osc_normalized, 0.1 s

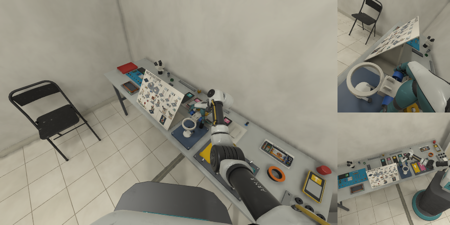R 594 -120 151, -12 12 -99, 68 74 0, 96, tips 15 -12 123, 21 105 124, 4 104 125, -12 104 121, -28 103 103. Base. Camera 70 5 783, 65 7 -76, 10 -99 0

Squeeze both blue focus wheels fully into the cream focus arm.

[0.000, 0.000, 0.000, 0.000, 0.000, 0.000, -1.00, 0.000, 0.000, 0.000, 0.001, 0.015, -0.001, 0.000, 0.008, 0.001, 0.000, 0.010, 0.000, 0.000, 0.023, -0.016, 0.000, 0.000, 0.000]
